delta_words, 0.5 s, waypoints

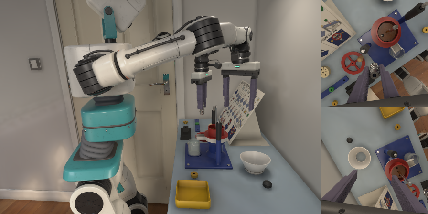R 295 235 805, 0 100 0, -76 0 66, 88. L 183 281 979, 0 100 0, -58 0 -82, 26. Base. Camera 495, -2 27 96, 100 6 0

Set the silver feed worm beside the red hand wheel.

R left 36 up 32 away 39 ccw 61 L left 22 down 111 away 49 tipaway 0 close 26 B499500500
